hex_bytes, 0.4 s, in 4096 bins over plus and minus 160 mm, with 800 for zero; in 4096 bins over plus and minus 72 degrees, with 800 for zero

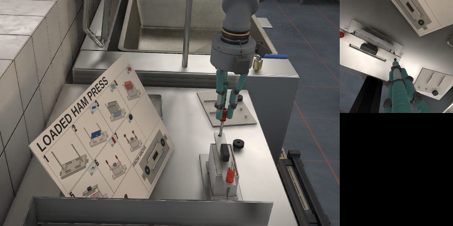R 164 537 852, 0 100 0, -95 0 32, 16. Base. Camera 706, 3 54 84, 100 -5 0

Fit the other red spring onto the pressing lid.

8017FE846800800800E6E800800800
